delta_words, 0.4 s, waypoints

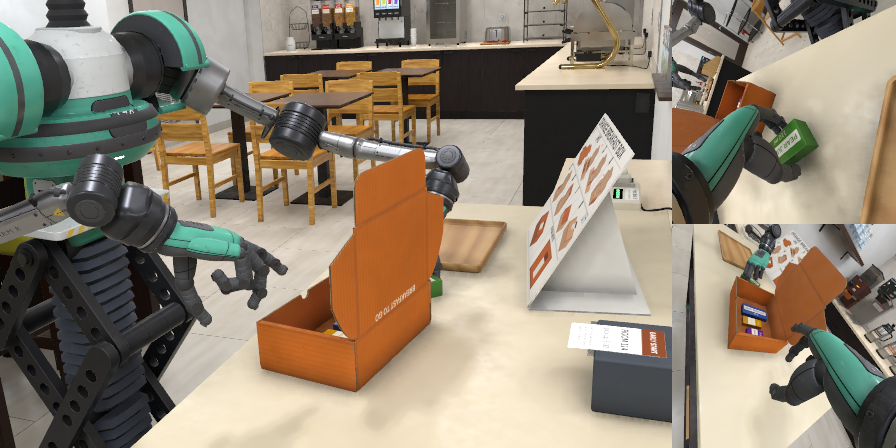R -154 342 825, 15 98 9, 86 -17 48, 73, tips 15 17 124, 25 132 108, 6 77 126, -10 40 66, -22 39 59. L 123 473 1219, 12 96 -24, 89 0 45, 60, tips 15 -9 125, 24 -84 126, 6 -84 125, -10 -40 67, -21 -39 60. Base. Camera 495, -2 28 96, 100 5 0

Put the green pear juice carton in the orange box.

R away 1 close 1t500500500i500500500m500500500r500500500l500500499 L down 3 ccw 1 close 8t500496500i500504500m500505500r500500500l499500499 B500500500
